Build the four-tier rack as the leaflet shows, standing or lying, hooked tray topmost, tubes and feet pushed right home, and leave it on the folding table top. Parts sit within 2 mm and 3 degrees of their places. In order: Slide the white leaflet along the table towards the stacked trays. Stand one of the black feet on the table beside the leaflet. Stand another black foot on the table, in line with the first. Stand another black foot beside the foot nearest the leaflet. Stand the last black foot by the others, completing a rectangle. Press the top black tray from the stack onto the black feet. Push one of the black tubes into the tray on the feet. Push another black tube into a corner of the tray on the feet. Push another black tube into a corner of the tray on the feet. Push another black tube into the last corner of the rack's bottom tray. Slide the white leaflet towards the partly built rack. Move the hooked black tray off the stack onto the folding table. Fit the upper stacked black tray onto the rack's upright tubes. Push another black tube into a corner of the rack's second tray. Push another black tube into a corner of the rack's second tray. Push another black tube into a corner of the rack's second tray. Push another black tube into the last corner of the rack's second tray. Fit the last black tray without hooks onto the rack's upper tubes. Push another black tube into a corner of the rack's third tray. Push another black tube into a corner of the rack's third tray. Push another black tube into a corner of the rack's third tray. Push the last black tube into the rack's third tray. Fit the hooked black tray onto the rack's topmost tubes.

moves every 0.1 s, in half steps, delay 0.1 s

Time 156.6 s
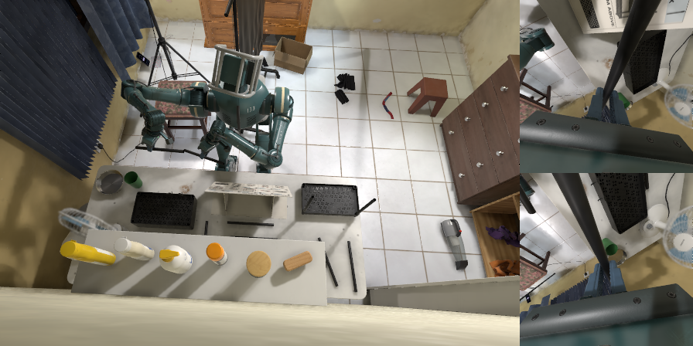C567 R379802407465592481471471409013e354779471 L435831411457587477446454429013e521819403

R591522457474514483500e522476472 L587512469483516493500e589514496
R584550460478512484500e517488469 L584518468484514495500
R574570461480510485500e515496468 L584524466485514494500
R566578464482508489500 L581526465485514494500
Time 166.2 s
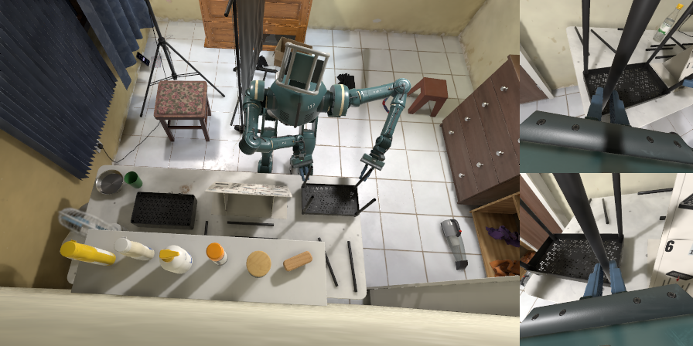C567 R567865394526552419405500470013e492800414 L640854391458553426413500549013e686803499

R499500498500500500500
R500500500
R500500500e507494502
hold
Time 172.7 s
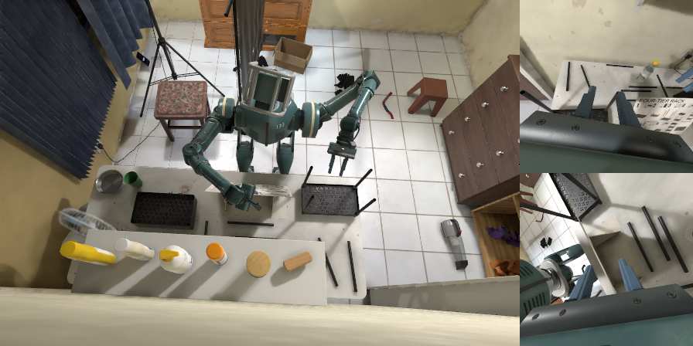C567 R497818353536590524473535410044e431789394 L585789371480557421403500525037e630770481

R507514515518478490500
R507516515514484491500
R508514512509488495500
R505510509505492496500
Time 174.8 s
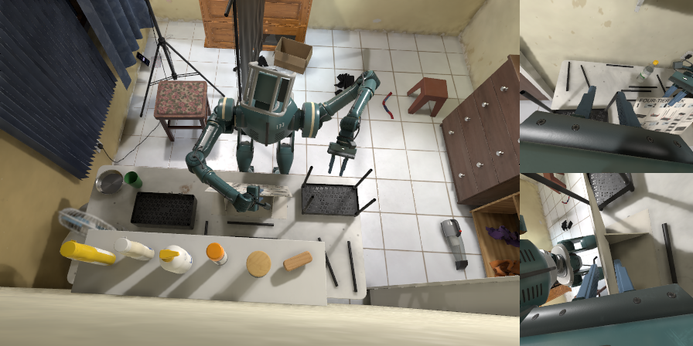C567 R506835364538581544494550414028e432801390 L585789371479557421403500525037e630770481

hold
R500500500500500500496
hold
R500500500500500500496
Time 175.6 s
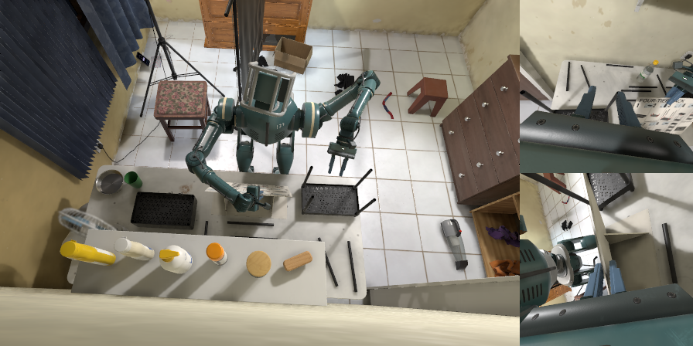C567 R506835364538581544494550414012e432801390 L585789371480557421403500525037e630770481

hold
R500500500500500500497
hold
R500498500500500500497
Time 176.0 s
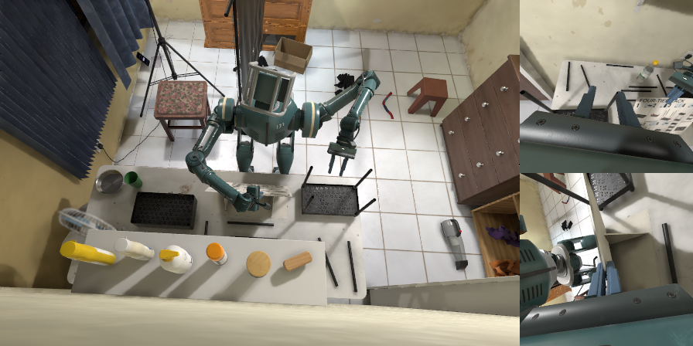C567 R506835364538581544494550414003e432801390 L585789371480557421403500525037e630770481

hold
hold
R500498500500500500505
R502498499
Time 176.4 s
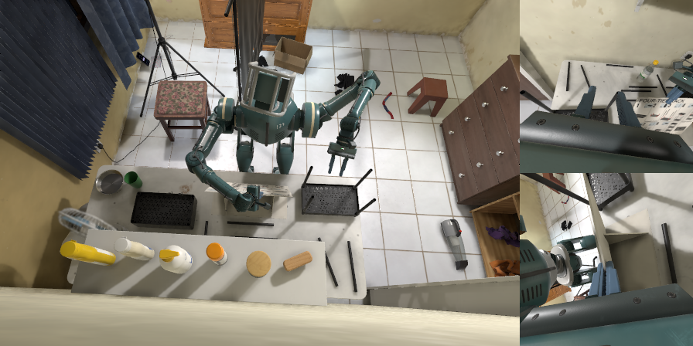C567 R506835364538581544494550413003e432801390 L585789371480557421403500525037e630770481

R510500499
R521500499
R536498501
R548498499
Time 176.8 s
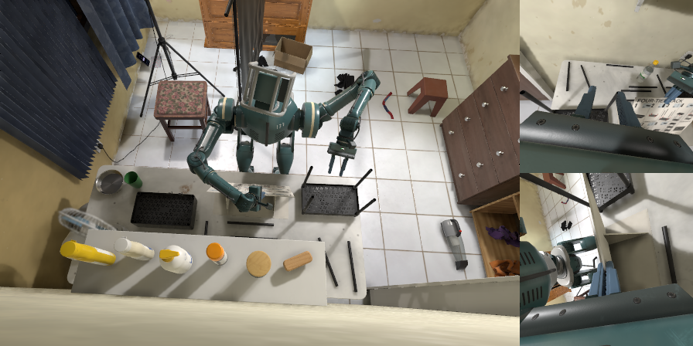C567 R509835364538581544494549413003e433801390 L585789371480557421403500525037e630770481

R554498499
R552498500e546494491
R540500500e536492495
R525498498
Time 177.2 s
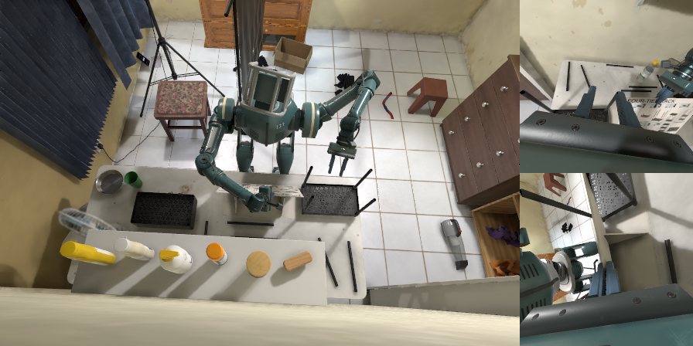C567 R520834363538581544494550413003e443801387 L585789371480557421403500525037e630770481

R512498498
hold
R501500502
hold
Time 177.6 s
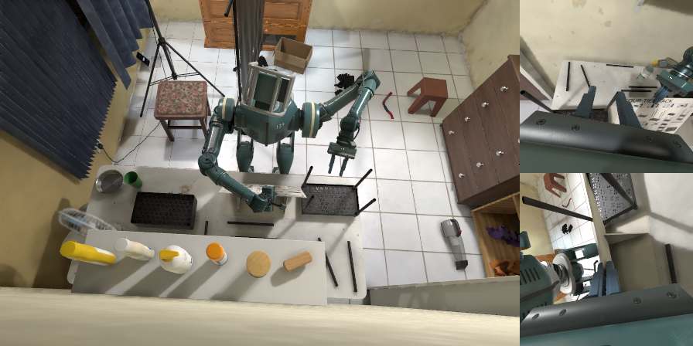C567 R522834363538582544494549413003e446800387 L585789371480557421403500525037e630770481

R500500500503500501531
hold
hold
hold
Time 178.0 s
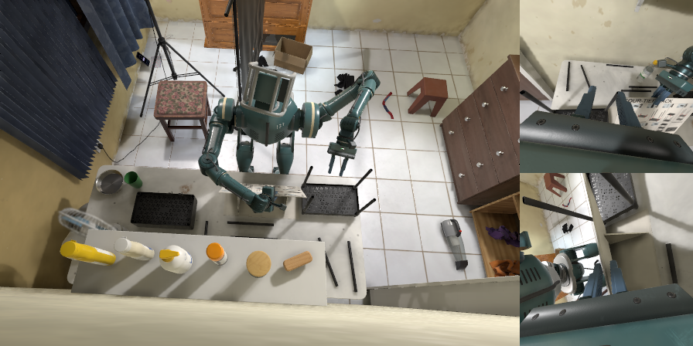C567 R523834363537581545494550414019e446800387 L585789371480557421403500525037e630770481

hold
hold
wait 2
R484466482500500500486
R469434464
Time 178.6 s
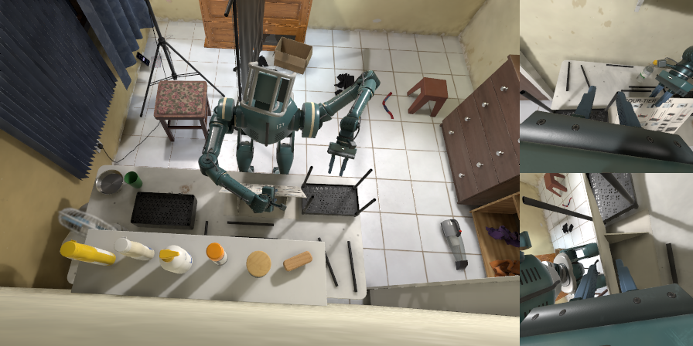C567 R522834363537581545494550414034e446800387 L585789371479557421403500525037e630770481

R472436465
R482460478
R496490495
R504510507
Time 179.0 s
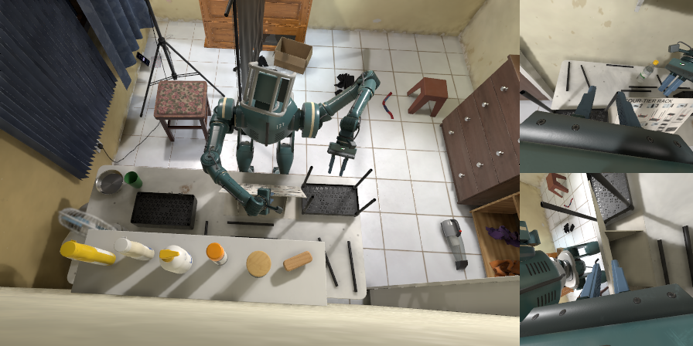C567 R517823357537581545494550414020e450796388 L585789371480557421403500525037e630770481

R504512507
hold
hold
R500498500e500492500 L500498500
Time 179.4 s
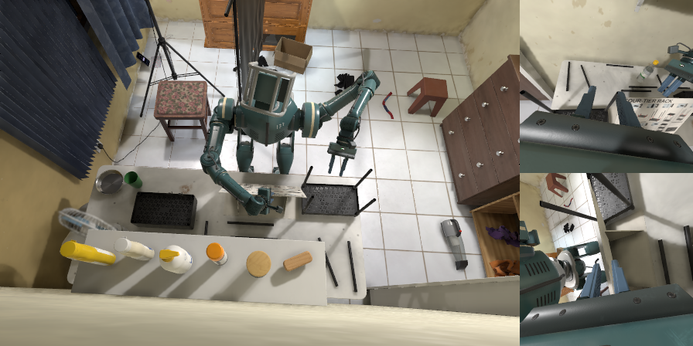C567 R517824357537581545494550414020e449796387 L585789371480557421403500525037e630770481

R500490500e498484501 L500490500e500488500
R500480500e498476501 L500480500e500478500
R500470500e498470501 L500470500e500470500
R500460500e500462500 L500460500e500462500
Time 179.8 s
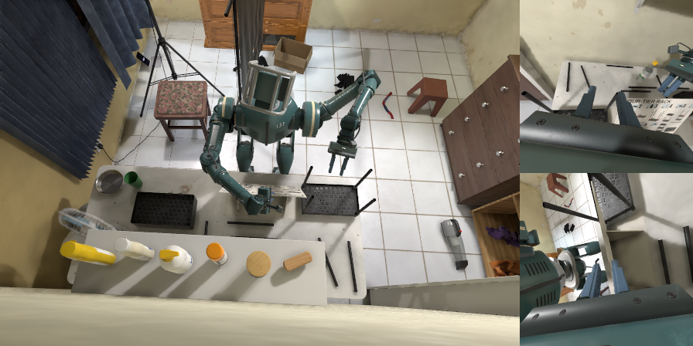C567 R518822357537581545494550414020e449793388 L585787371480557421403500525037e630767481

R500454500e500456500 L500452500e499458498
R500448500e503452501 L500448500e499456498
R500450500e503454501 L498452501e499456498
R502456499e500458500 L500456500e500458500
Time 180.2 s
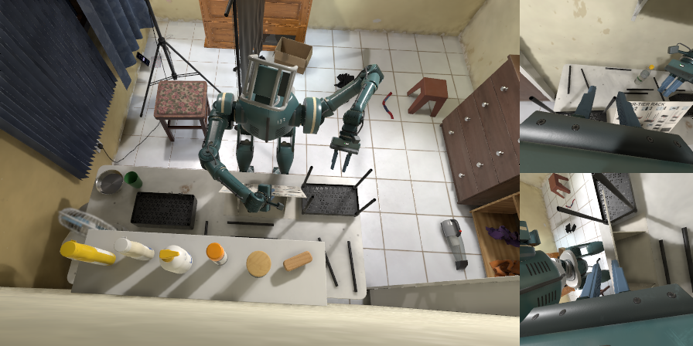C567 R517811357537581545494550414020e449784388 L585777371479557421403500525037e630758481

R500460500e498460501 L500460500e500458500
R500460500e498458501 L500458500e500458500
R500460500e498458501 L500458500e498458501
R500460500e498460501 L500460500e498460501
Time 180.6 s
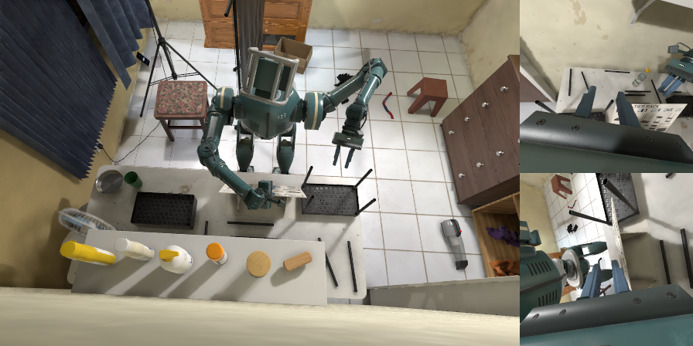C567 R518802358537581545494550414020e450774388 L585767371480557421403500525037e630749480

R500460500e500460500 L500460500e500460500
R500458500e500460500 L500458500e500460500
R500462500e500462500 L500460500e500460500
R500462500e498460501 L500462500e500460500
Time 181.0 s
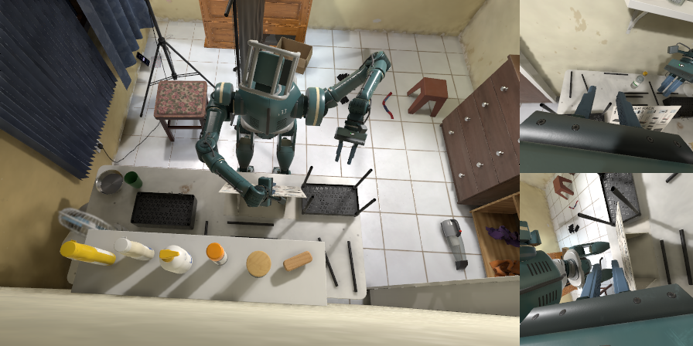C567 R518793358537581545494550414020e450765388 L585758371479557421403500525037e630740481

R499462498e498460501 L500462500e500460500
R499458498e500460500 L500460500e500458500
R500458500e498458501 L500458500e500458500
R501458502e498458501 L500458500e500458500
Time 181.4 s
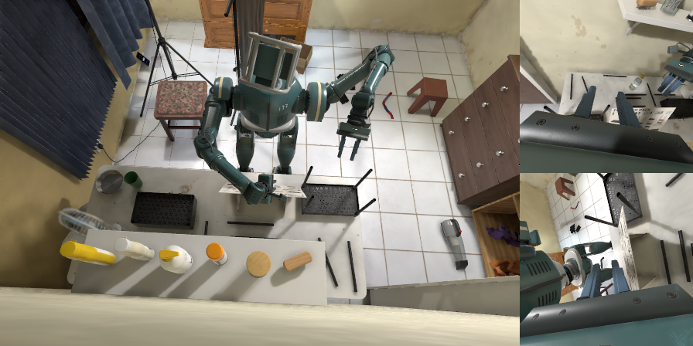C567 R518784357537581545494550414020e450756388 L585749371480557421403500525037e630731481

R500458500e498458501 L500458500e500458500
R500462500e498460501 L500462500e500458500
R500468500e496462499 L500468500e501460502
R500478500e496472499 L500478500e501468502
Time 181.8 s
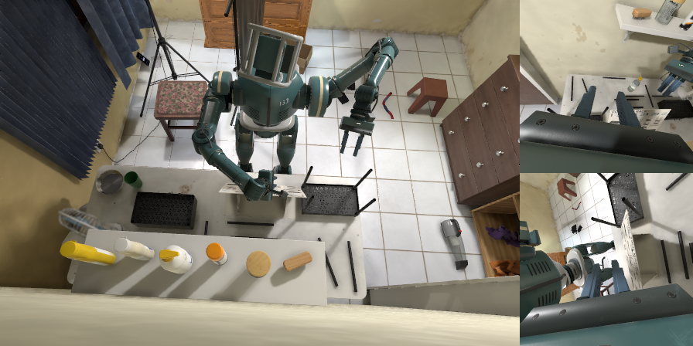C567 R518775358537581545494550414020e449747388 L585740371480557421403500525037e630721481

R500488500e498486501 L500488500
hold
hold
hold
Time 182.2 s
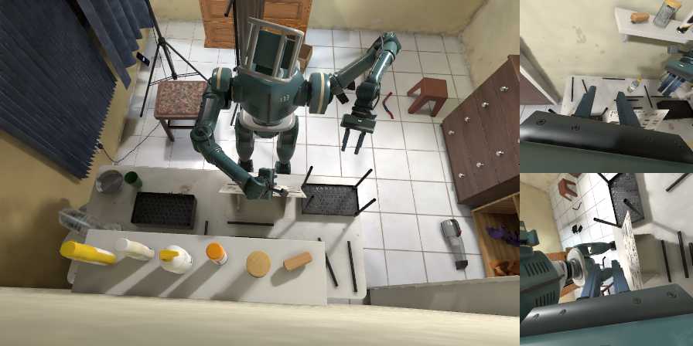C567 R517772357537581545494550414020e449743388 L585737371479557421403500525037e630717481

B500498500
B499495500
B499492500
B499489500
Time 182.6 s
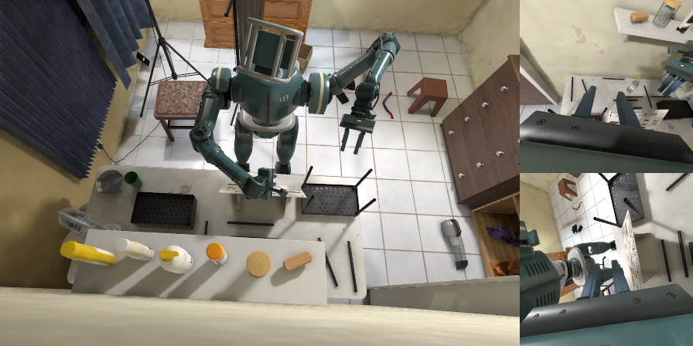C567 R516772358537581545494550414020e448743388 L583737372479557421403500525037e629717481

B499486500
B499484501
B499482501
B499480500
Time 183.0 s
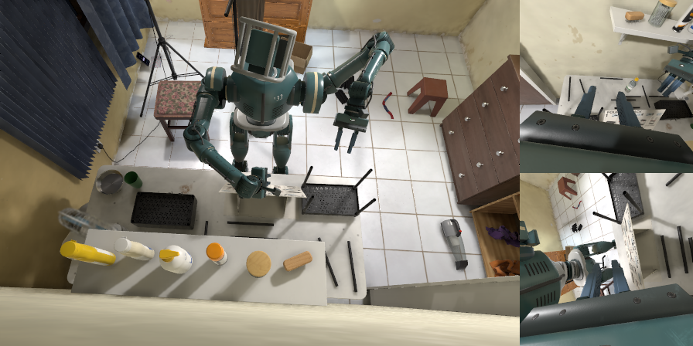C567 R510772359537581545494550414020e442743389 L577737373480557421403500525037e623717482

B499477500
B499475501
B498472501
B498471500
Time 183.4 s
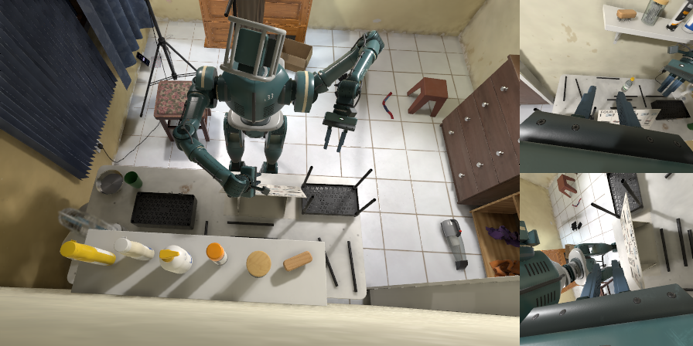C567 R500772360537581545494550414020e433743389 L567737374480557421403500525037e613717483

B498469500
B498468501
B498466501
B498465501
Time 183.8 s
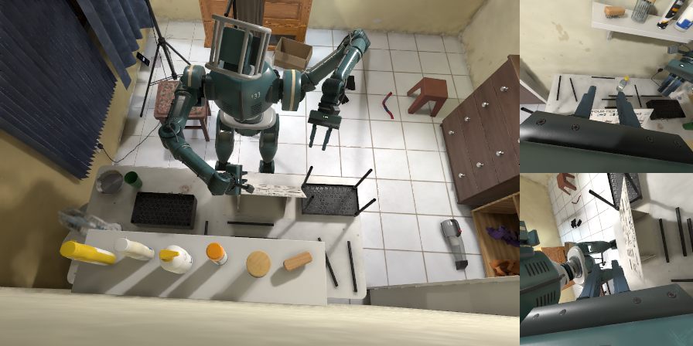C567 R486772361537581545494550414020e419743391 L553737375480557421403500525037e600717485

B498463501
B498463500
B497462500
B497462501
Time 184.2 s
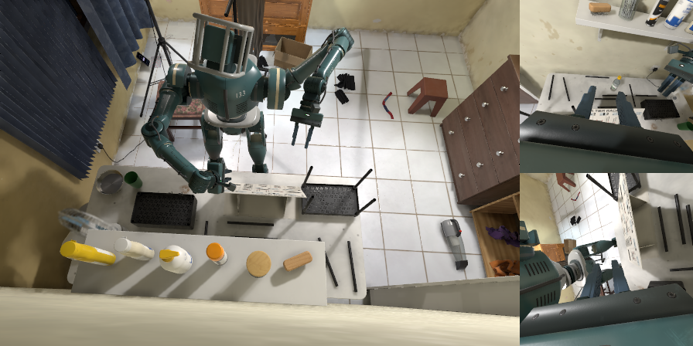C567 R470772363537581545495550414020e403743392 L537737377480557421403500524037e584717487

B498461501
B498461501
B498461501
B498461501
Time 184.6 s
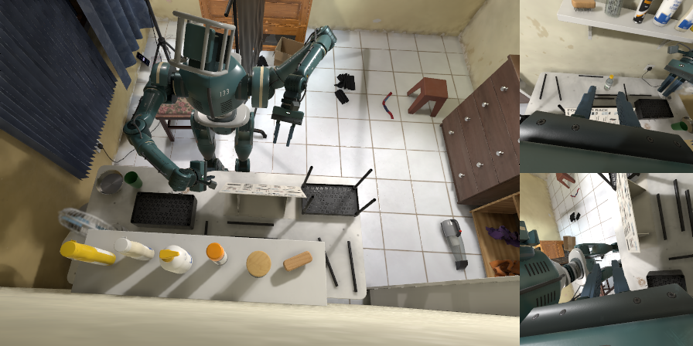C567 R453772365537581545495550414020e386743394 L520737379480557421403500524037e566717489

B497462500
B497462500
B498463501
B498463501
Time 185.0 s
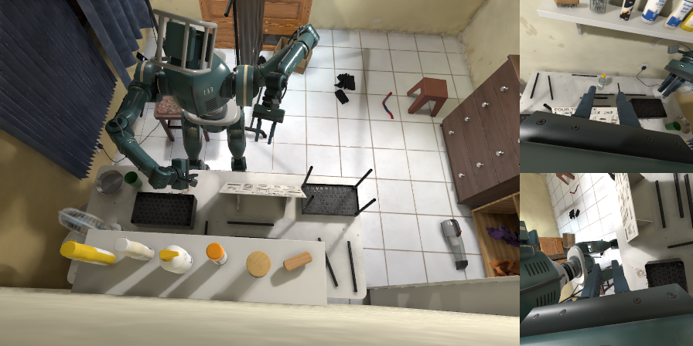C567 R436772367537581545495550414020e370743396 L503737381480557420403500524037e550717491

B498464501
B498466501
B498468501
B498469500
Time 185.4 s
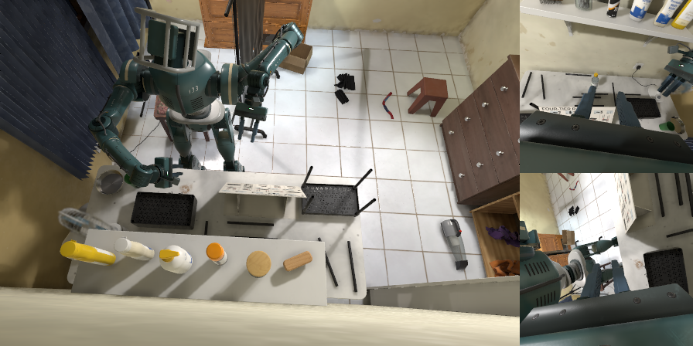C567 R421772368537581545495550414020e354743397 L488737383481557420403500524037e534717493

B498471500
B498473500
B498475501
R502500499 B499477501
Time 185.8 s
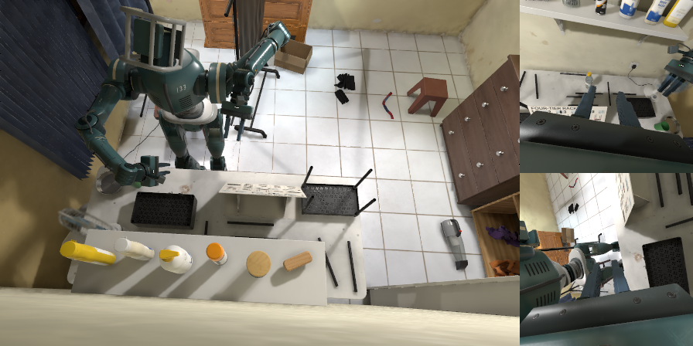C567 R409772369537581545495550414020e341743398 L475737384481557420403500524037e521717494

B499479500
B499482500
B499485500
B499487501
